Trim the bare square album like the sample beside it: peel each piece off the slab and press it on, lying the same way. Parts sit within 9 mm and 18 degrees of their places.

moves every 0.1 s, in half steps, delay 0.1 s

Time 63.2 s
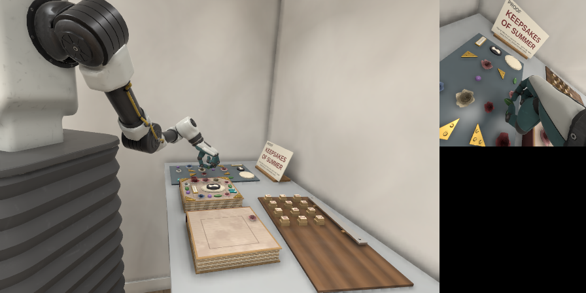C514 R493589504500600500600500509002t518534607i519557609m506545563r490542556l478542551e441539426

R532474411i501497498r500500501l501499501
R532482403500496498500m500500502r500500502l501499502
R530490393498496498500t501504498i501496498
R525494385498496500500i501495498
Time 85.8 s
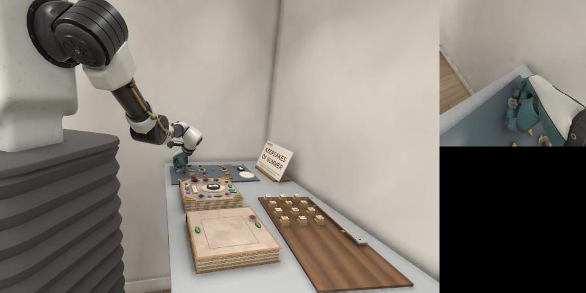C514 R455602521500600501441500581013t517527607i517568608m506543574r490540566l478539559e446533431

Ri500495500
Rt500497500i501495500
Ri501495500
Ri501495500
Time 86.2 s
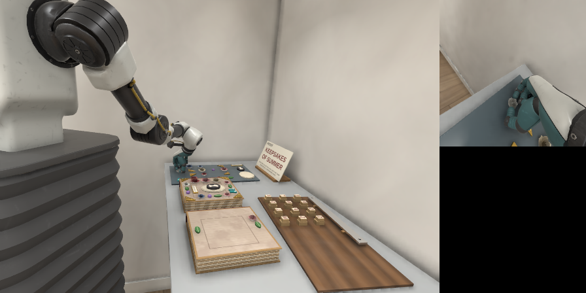C514 R455602521500600500441500581011t517528607i518564608m506543574r490540566l478539559e446533431

Rt500502499i500498499
Rt500506499i500497498m500500498r500500498l501500498
Rt501508498i501495497m500500497r500500497
Ri501495498m500500497l501501497
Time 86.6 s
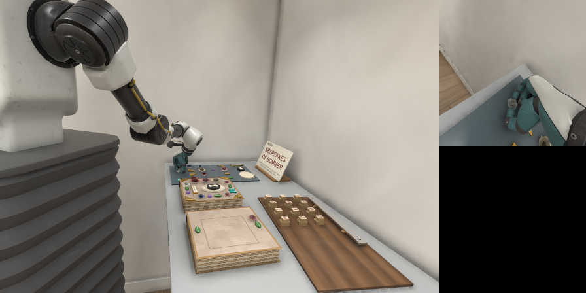C514 R455602521500600500441500581010t517528606i518562607m506543573r490540565l479539558e446533431

R498498498i501494498m500500497r500500497
Rt500506498i501493497m500500497r500500497l501500498
Rm500500497l500500498
Ri501493497m500500497r500500497l500500498
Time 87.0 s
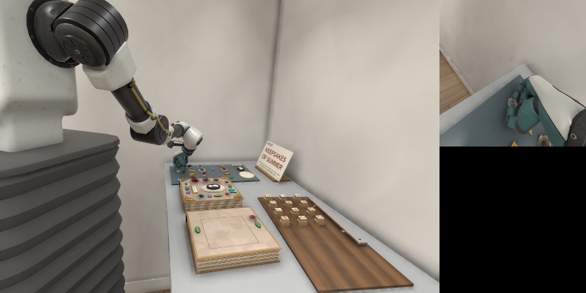C514 R455602521500600500441500581009t518529607i518562608m506543569r490540562l479540556e446533431

hold
Rm500500497r500501497l500501498
R498496498
R498492498
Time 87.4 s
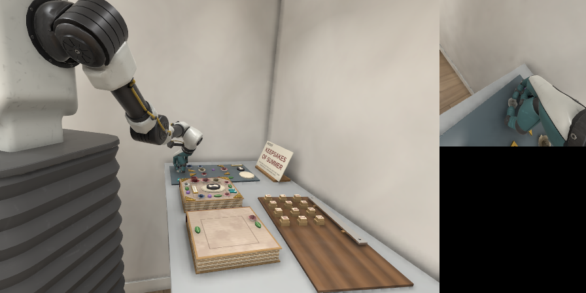C514 R455602521500600500441500581009t518529607i518563608m506544565r490541558l478541553e446533431

R498488500m500501498r500501498l500501498
R496480500
R496464498
R498452496
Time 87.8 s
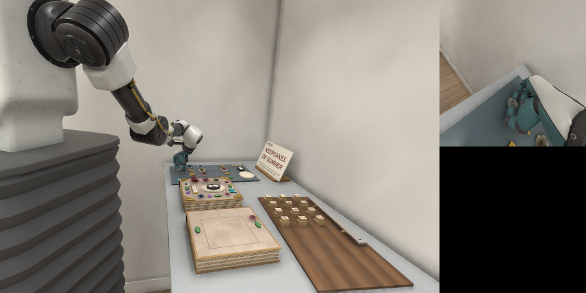C514 R455600521500600500441500581009t518529607i518563608m506544563r490541557l478542551e446534431

R506446488500496500500m500501499r500502499
R517450471500490500500
R538458442500478500500
R553464418500468500500
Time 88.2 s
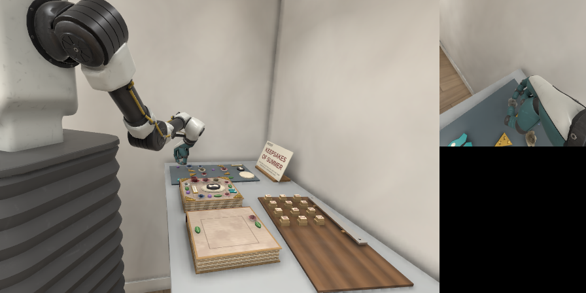C514 R457590518500600501438500578010t518529607i518563608m506545562r490543556l478542551e446537427

R562472395498462500500
R562480385498460502500
R559490380498458502500
R555496378498458500500
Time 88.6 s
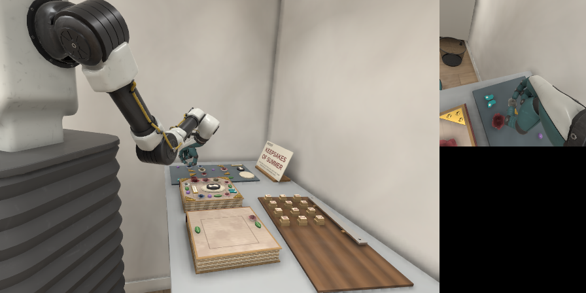C514 R471585494500600501417500556010t518529607i518563608m506545562r490543556l478542551e459547412

R547498378498460500500
R543498376498460500500
R539498372498458502500
R537498368498456502500
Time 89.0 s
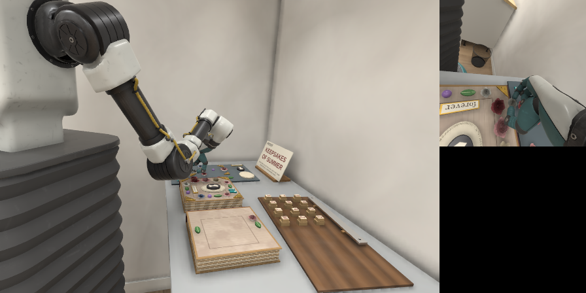C514 R480585472501600500406500535010t518529607i518563608m506545562r490543556l478542551e469550399

R531498369500456502500
R527498371500456500500
R521498369498456500500
R517498369498456500500
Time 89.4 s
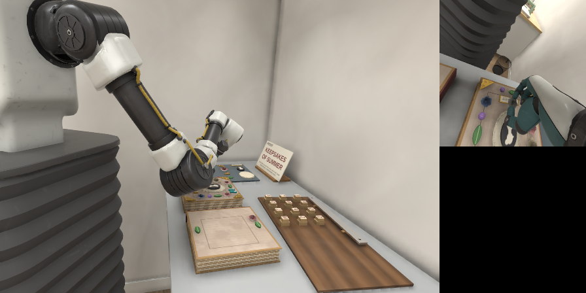C514 R486585446501600501400501504010t518529607i518563608m506545562r490543556l478542551e482549378

R513498369498454502500
R509498370498452502500
R505498370498450502500
R503498372498450500500
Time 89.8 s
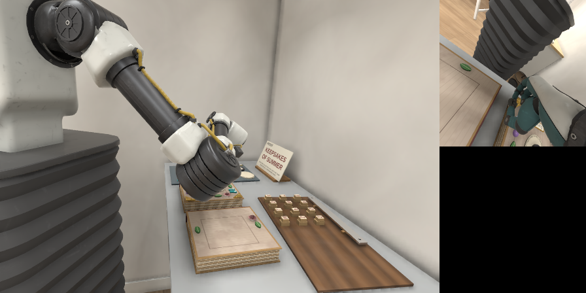C514 R489585416500600500405500467010t518529607i518563608m506545562r490543556l478542551e499533350

R500498388498456500500
R498498408498462500500
R498502440498474502500
R499504468500484502500
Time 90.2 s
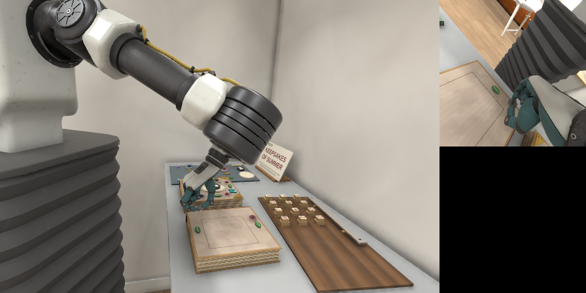C514 R489585397501600500417501445010t518529607i518563608m506545562r490543556l478542551e508515341

R498508488
R498508496
R498508500
R500504502
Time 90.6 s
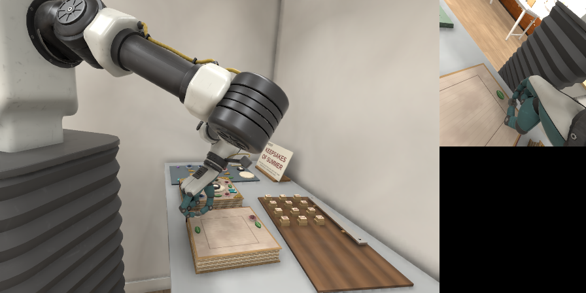C514 R489587395500600500419500441010t518529607i518563608m506545562r490543556l478542551e510510339

Rt499505497
hold
hold
hold
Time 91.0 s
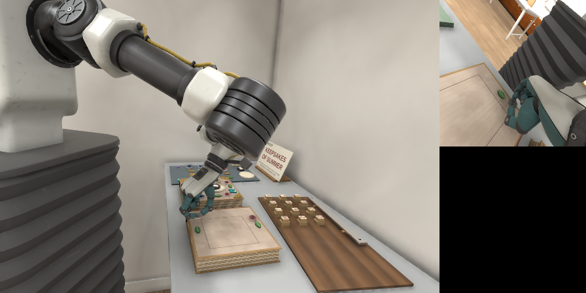C514 R489588395500600500419500441010t517529607i518563608m506545562r490543556l478542551e509512339

hold
R496500506
hold
hold
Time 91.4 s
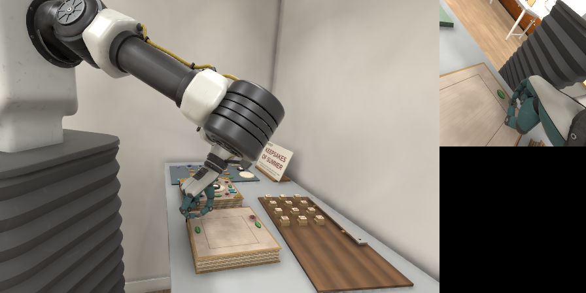C514 R489588395499600500419500441010t517529607i518563608m506545562r490543556l478542551e508513339

hold
R500506504498500498500
R500516508
R498522508
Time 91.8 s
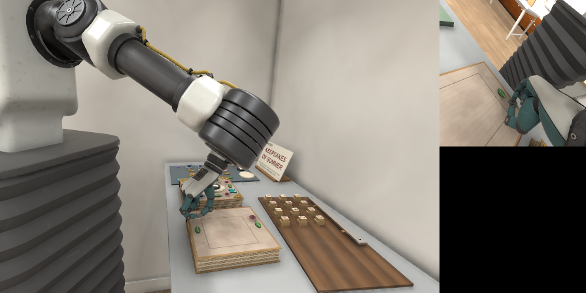C514 R489589395500600499419500441010t517529607i518563608m506545562r490543556l478542551e507516339

R498522504
R498516504
R498510502t499504498i501495498
R498504502t500501499i500498499
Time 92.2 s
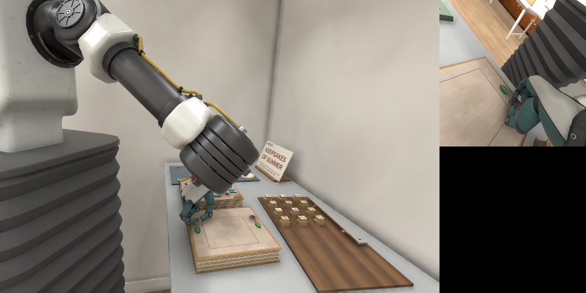C514 R489593396500600499419500441010t517529607i518563608m506545562r490543556l478542551e500526338

Rt500499500i500501500
Rt500496500i500503500
Ri500504500
Rt500497500
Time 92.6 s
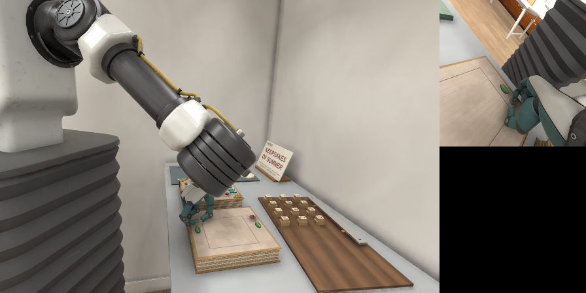C514 R489594396500600499419500441012t517527607i518564608m506545562r490543556l478542551e499527338

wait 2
Ri499502501
R498492502
R498486502
R496482502t500501500m500499502r500499502l500499501
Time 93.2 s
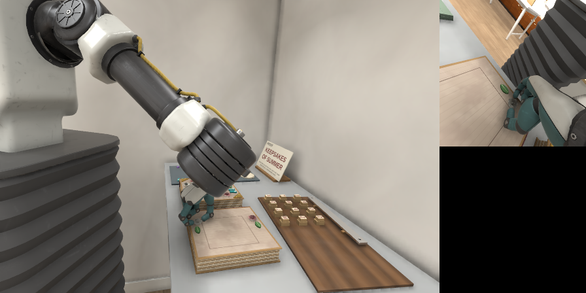C514 R489593396500600499419500441016t517525607i517568608m506545562r490543556l478542551e500526338

R496484502m500499506r500498504l500499504
R496488502i500499499r500497505l500499503
Rm500500506r500498506l501499505
Rm500500506r500500504
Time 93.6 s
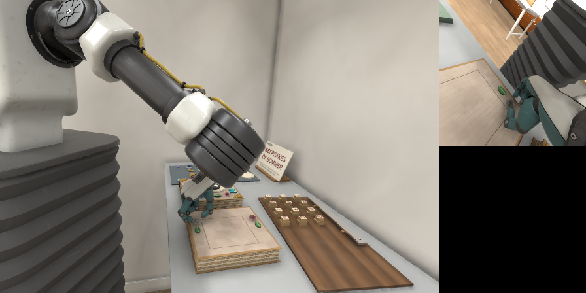C514 R488591396500600499419500441015t517526607i517567608m506544568r490541560l478540554e502523338

Rt501505500i501495500m500499506r500500505l501499505
hold
Ri501495500
Ri500495500
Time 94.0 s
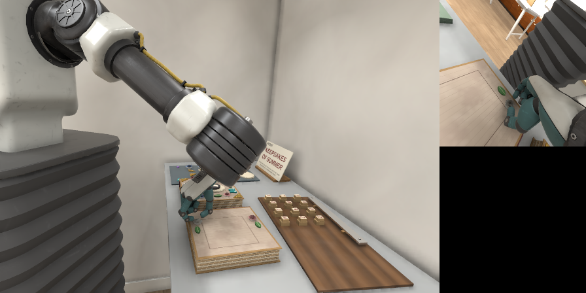C514 R488591396500600499419500441009t517530607i518564608m506543574r490540565l479539559e502523338

Rt500501500i500495500
Rt500502500i501495500
Rt500503500i501495500
Rt500504500i501495500
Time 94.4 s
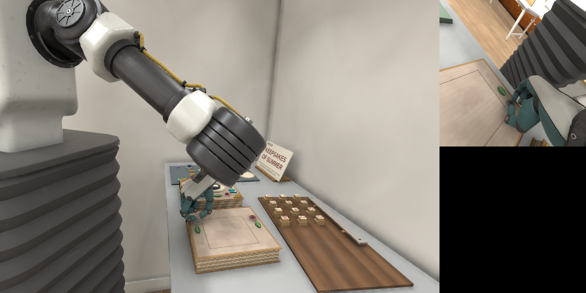C514 R488591396500600499419500441003t518532607i519558608m506543574r490540566l479539559e502523338

Ri500495500
R498498502t500503499i500495499
Rt500503499
Rt500503500
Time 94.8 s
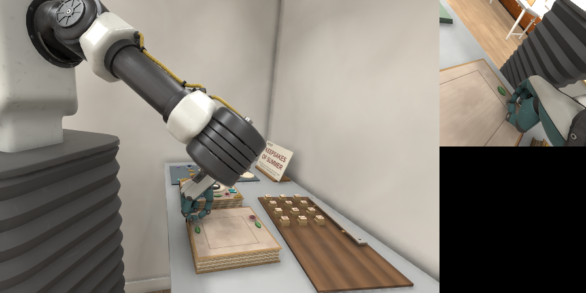C514 R488591396500600499419500441000t518536607i519553608m506543574r490540566l479539559e502523338

Rt500503500i500499500
R498504502t500504500
R498508502t500505500
R498510502t500502499i501498499
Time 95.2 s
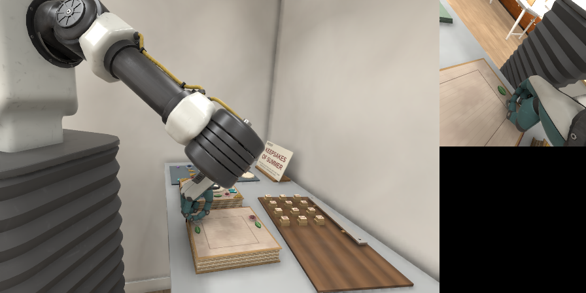C514 R488591396500600499419500441000t518539607i519552608m506543574r490540566l479539559e502524338

R500510502t500502498i501496498m500500498r500500498l500500498
Rt501504497i501494497m500500497r500500497
Rt501505497i501494497m500500497l501500497
Ri501494498m500500497r500500497
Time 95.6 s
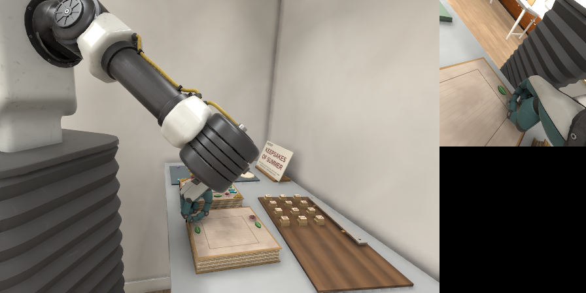C514 R488592396500600499419500441000t518540605i520551606m506543572r490540564l479539558e500526339

Rm500500497r500500497l501501498
Rm500500497l500500498
R502502500m500500497r500500497l500500498
R502496500m500500497l500500498
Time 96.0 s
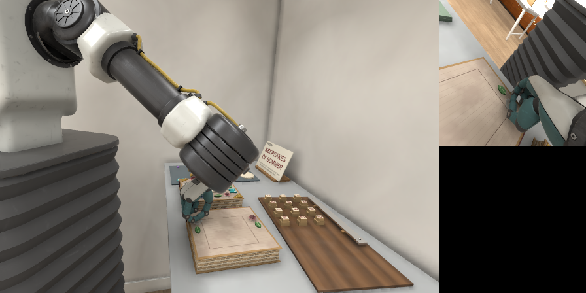C514 R488592396500600499419500441000t518540605i521550606m506543568r490540561l479540555e500526339

R500484506500504500500t500504499i499496499m500500499
R499468518500510500500t500497501i499503500m500500502r500500502l500500502
R500456540500520500500t499491501i498512501m500500506r499501505l500499504
R498456562500532500500t500490502i498515501m500500503
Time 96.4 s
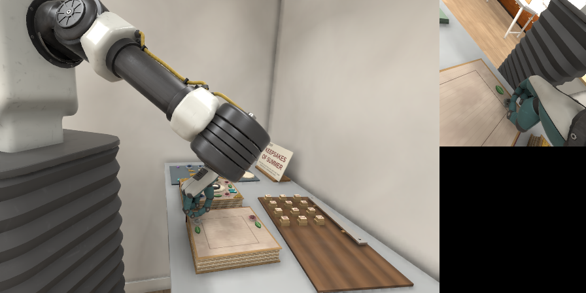C514 R489588398501600499416500445000t518539606i520552607m506543568r491540560l479540555e504521339

R499466580500542500500t500491502m500500505r500500504
R499478588500546500500t500495500r500500502l500500502
R500486592500548500500t500498499r500500502
R500490592500550500500
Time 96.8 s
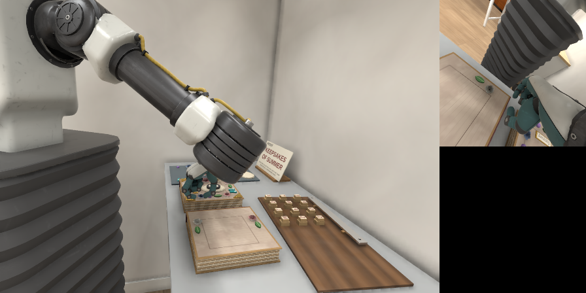C514 R489582417500600499403500476011t517528607i518565608m506543574r490540565l478539559e503528349

R500492590502550500500
R500492590502548500500
R500490590502548500500
R500488590500548498500
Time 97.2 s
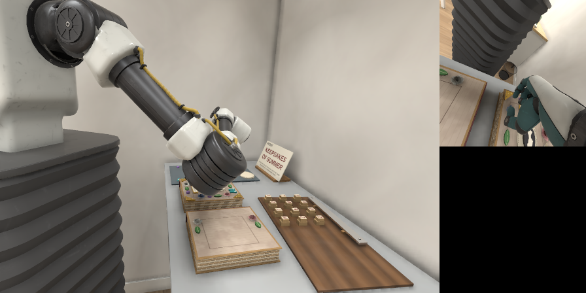C514 R489581435499600499401499510011t517528607i518566608m506543574r490541566l478539559e497538360

R501490588500548498500
R499490586502546500500
R499492570502538500500
R498492550502528498500
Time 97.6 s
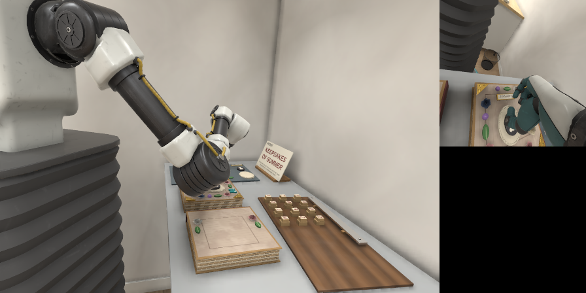C514 R490579450499600499407499538011t517528607i518566608m506543574r490541566l478539559e491543369

R499496526502516498500
R498496510
hold
hold
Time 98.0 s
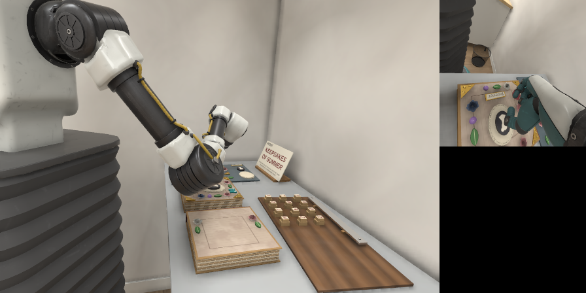C514 R490579455500600500412500547011t517528607i518566608m506543574r490541566l478539559e488545373

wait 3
R498498498
hold
R498498498
hold
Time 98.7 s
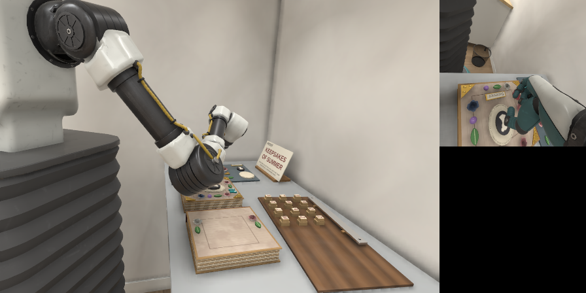C514 R490579455500600500412500547011t517528607i518566608m506543574r490541566l478539559e489545373

hold
hold
B500500505
B500500518
B501500536
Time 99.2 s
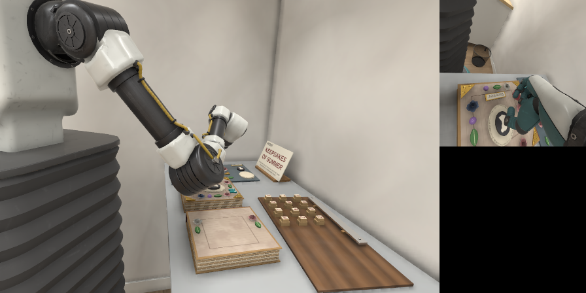C514 R489579456500600500411500546011t517528607i518566608m506543574r490541566l478539559e489545373

B501499552
B501499562
B501499563
B501500557
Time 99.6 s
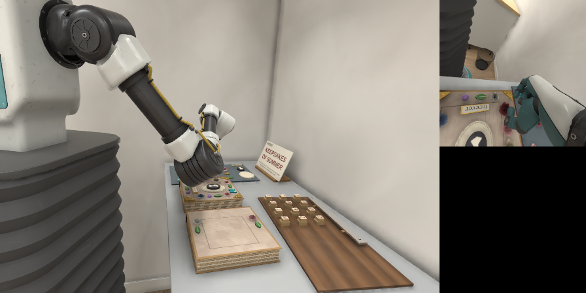C514 R477579470500600500405500532011t517528607i518566608m506543574r490541566l478539559e489545386

B501500543
R498496498 B501500526
hold
hold
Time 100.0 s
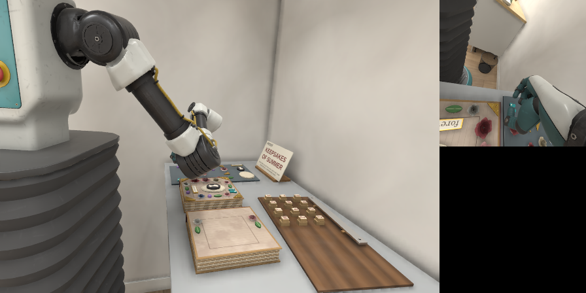C514 R466579479500600500402500521011t517528607i518566608m506543574r490541566l478539559e487545399

hold
hold
hold
hold
R496498512500506500500
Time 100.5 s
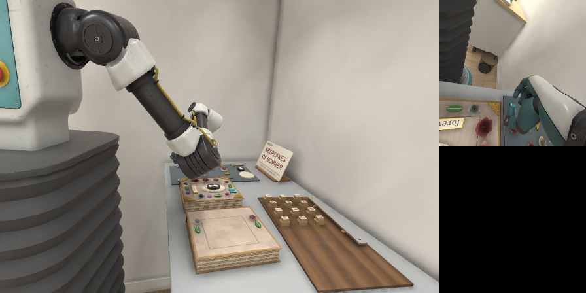C514 R467579478500600500402500522011t517528607i518566608m506543574r490541566l478539559e487545399

R495500528500514500500
R492504554500528500500
R489508576500540500500
R486510591500546500500
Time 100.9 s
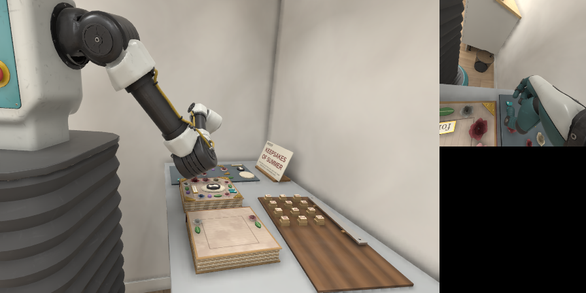C514 R466580486499600500406499534011t517528607i518566608m506543574r490541566l478539559e481548405

R482512595500550498500
R480510595500550498500
R478510593502550498500
R476510591502550498500
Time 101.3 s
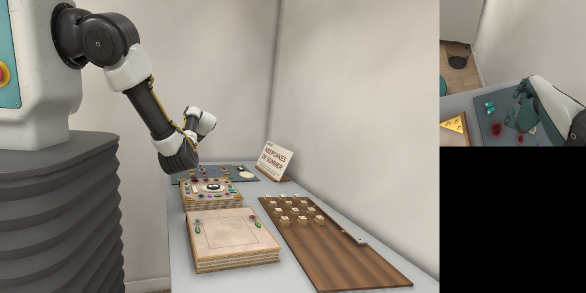C514 R463583505499600499423500564011t517528607i518566608m506543574r490541566l478539559e467549417

R471510587502552498500
R469510585502552498500
R467510581502550498500
R465510575502546498500
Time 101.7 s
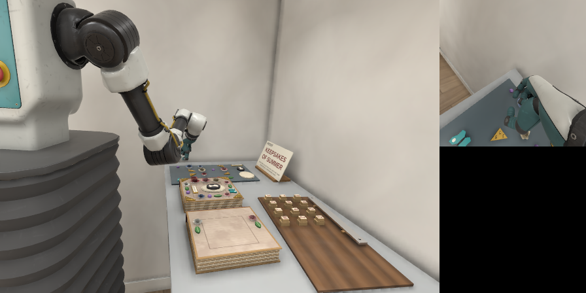C514 R458586523499600499450500587011t517528607i518566608m506543574r490541566l478539559e453547428

R467510565502542498500
R476514543502532498500
R485520525502520500500
R492524508
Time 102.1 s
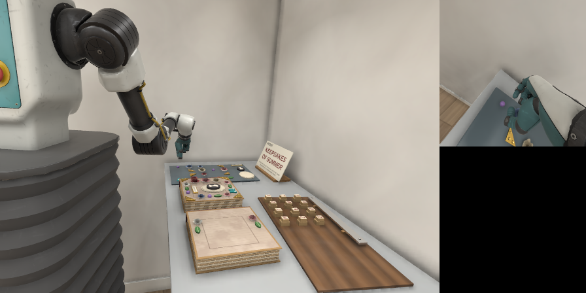C514 R452588534500600499472500596011t517528607i518566608m506543574r490541566l478539559e445543434

R496524500
R498520498
R498514498
R498504498
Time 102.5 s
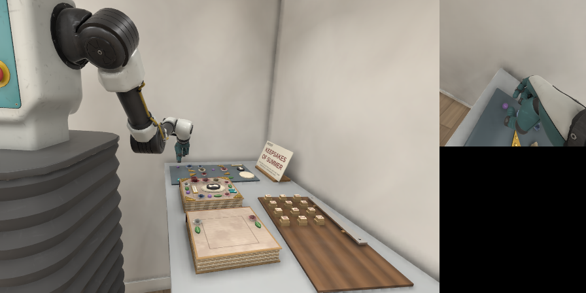C514 R452594535500600500476500597011t517528607i518566608m506543574r490541566l478539559e444543435

hold
hold
hold
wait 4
R498506498
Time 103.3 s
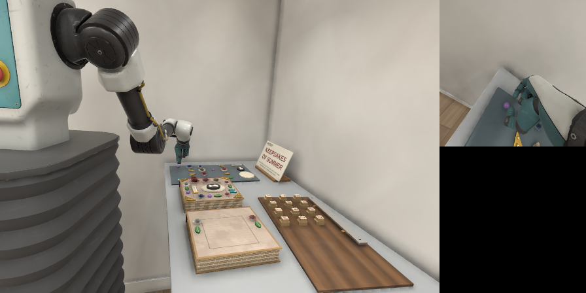C514 R452595535500600500476500597011t517528607i518566608m506543574r490541566l478539559e444543435

R500518496498500498500
R500524496
R498522498
R498518500
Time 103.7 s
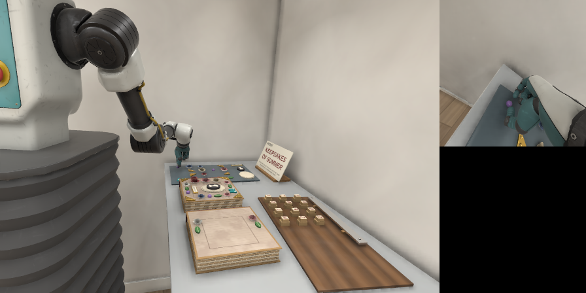C514 R452599535500600499476501597011t517528607i518566608m506543574r490541566l478539559e443542435

R498512498
R498504498
hold
hold
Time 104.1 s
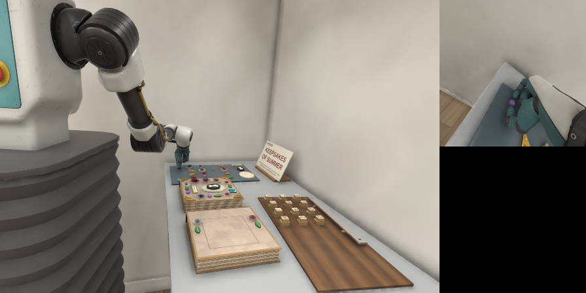C514 R452602535500600499476501597011t517528607i518566608m506543574r490541566l478539559e443542436

Rt500505500i500495500
hold
Ri500495500
Rt500502500i501495500
Ri501495500
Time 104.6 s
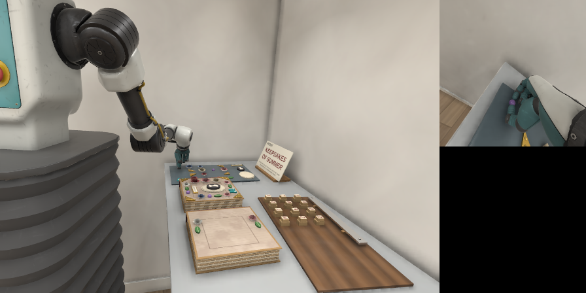C514 R452602535500600499476501597003t517533607i518559609m506543574r490541566l478539559e443542436

Rt500501500i500499500
hold
Rt500501499i500497498
Rt500502498i501494497m500500497r500500497l501501498
hold
Rt501504498m500500497r500500497l501500497
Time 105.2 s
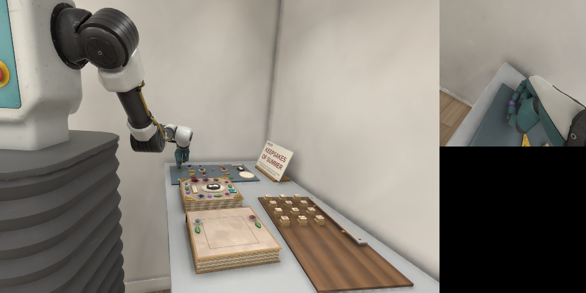C514 R452602535500600499476501597003t517533606i518558608m506543572r490541564l479539558e443542436

Rt501504498m500500497r500500497l500500498
Rt500502499i500497499m500500497l500500498
Rm500500497r500501497l500501498
R498496498m500501498
